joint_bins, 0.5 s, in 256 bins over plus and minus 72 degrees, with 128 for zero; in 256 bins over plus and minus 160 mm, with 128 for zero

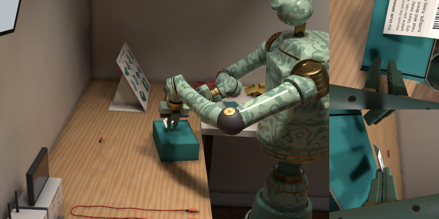R joints 49 31 -78 131 25 -108 17, 448 -61 178, 87 15 -46, 45 9 89, 0. L joints 69 23 -69 87 103 -97 8, 506 41 138, 5 -32 -94, -99 -17 0, 13. Torso joints 400. Base. Camera 549 1679 874, -1 -93 -37, -100 -1 4

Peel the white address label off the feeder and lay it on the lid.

126 128 122 119 116 139 129 0 128 128 128 128 128 128 128 29 128 128 128 128
